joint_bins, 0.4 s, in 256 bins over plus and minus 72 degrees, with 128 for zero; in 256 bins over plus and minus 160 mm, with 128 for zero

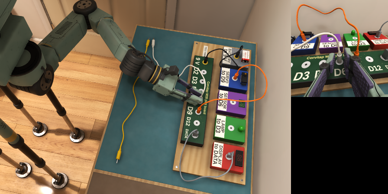R joints -84 81 81 135 141 55 -56, 772 75 920, 92 -11 -38, -12 -99 1, 20. Torso joints 568. Base. Camera 712 -429 1786, -11 47 -88, 98 21 -1

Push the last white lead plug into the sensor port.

123 129 125 134 123 130 128 44 128 128 128 128
